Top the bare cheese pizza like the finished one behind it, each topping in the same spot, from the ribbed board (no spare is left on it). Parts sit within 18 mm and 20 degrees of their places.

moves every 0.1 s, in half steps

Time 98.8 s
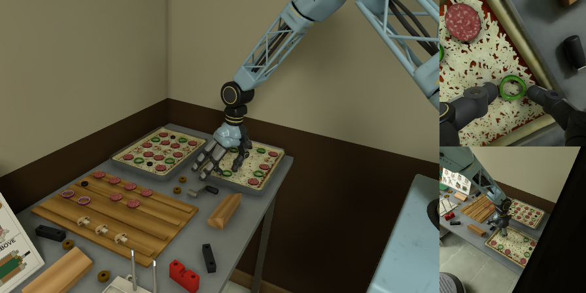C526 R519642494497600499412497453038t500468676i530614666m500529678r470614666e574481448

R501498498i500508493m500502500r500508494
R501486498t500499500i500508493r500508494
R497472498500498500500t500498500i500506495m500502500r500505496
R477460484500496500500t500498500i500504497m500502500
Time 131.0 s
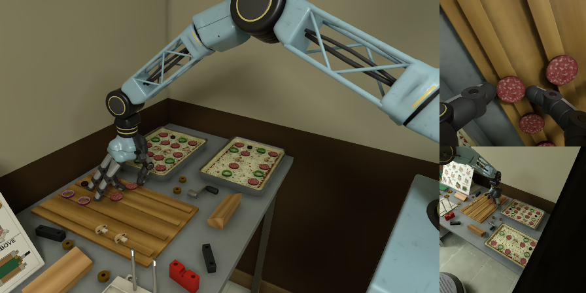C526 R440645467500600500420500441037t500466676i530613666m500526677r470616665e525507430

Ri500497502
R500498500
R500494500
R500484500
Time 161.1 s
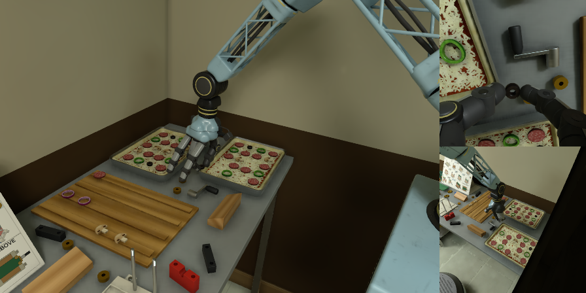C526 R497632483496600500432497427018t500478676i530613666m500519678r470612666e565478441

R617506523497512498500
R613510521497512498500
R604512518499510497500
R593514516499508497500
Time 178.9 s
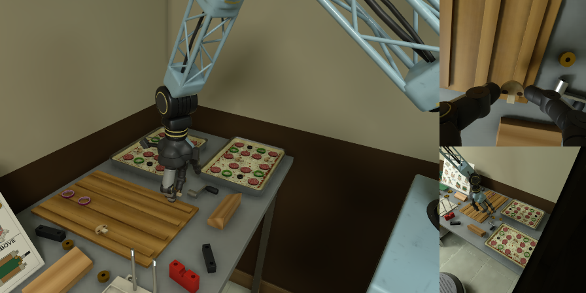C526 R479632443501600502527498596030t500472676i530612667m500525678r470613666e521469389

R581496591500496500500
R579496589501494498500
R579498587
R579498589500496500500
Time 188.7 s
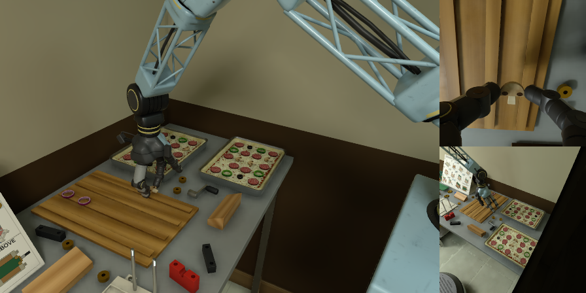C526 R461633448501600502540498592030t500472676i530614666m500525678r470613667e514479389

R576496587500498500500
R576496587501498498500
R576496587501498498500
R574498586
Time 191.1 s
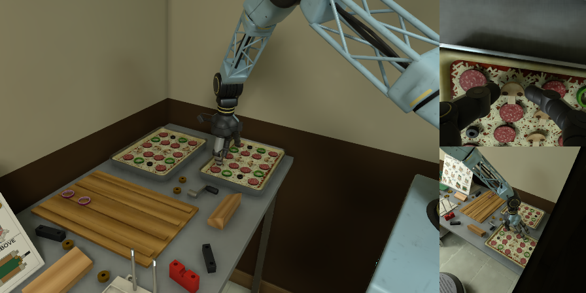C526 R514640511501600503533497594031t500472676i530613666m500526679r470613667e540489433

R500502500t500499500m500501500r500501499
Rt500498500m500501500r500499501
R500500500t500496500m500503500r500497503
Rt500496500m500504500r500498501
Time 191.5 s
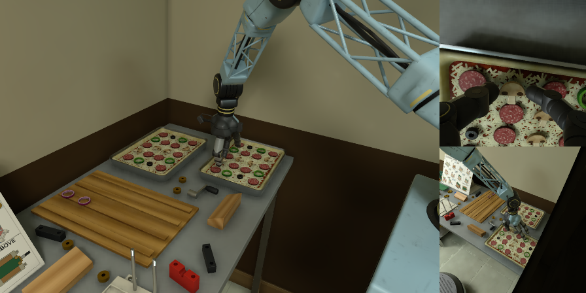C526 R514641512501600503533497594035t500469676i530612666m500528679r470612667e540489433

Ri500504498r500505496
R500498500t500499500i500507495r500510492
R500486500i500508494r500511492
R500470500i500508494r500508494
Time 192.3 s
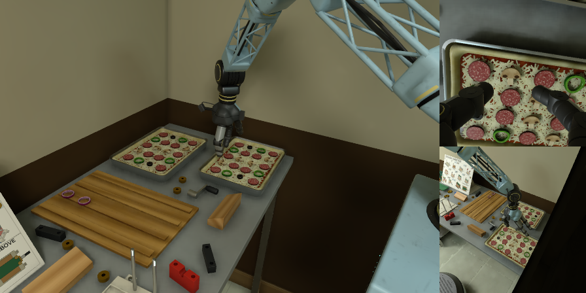C526 R515628512501600503533497594053t500461676i530624658m500537679r470622659e542481429

R520408505497500501500t500488500m500512500r500503497
R531410507497500501500t500488500m500512500
R539424509t500488500m500511500
R545442511496500500500
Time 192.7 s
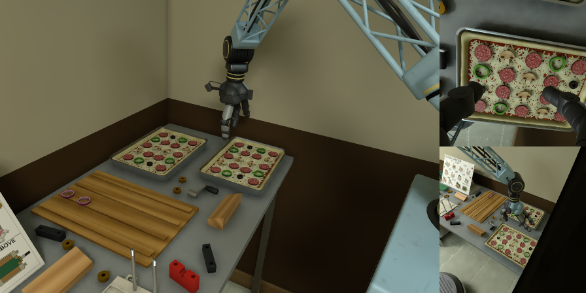C526 R520610513500600502533498594081t500448676i530624657m500551678r470622659e549470425

R545466511
R538484511
R521496503
hold
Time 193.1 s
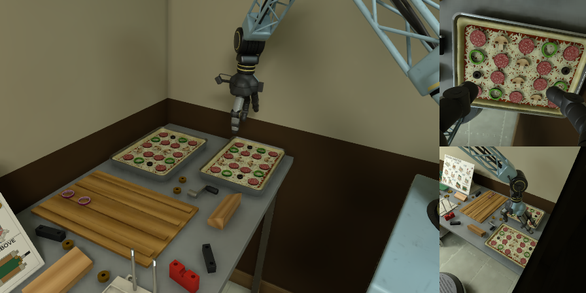C526 R528605515500600500533500594089t500443676i530624657m500555678r470622659e554467425

hold
hold
hold
hold
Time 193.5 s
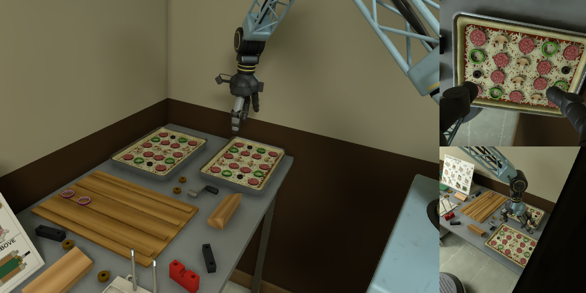C526 R528605515500600500533500594089t500443676i530624657m500555678r470622659e554467425

hold
hold
hold
hold
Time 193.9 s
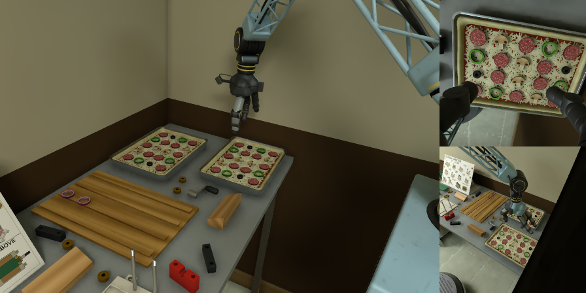C526 R528605515500600500533500594089t500443676i530624657m500555678r470622659e554467425

done
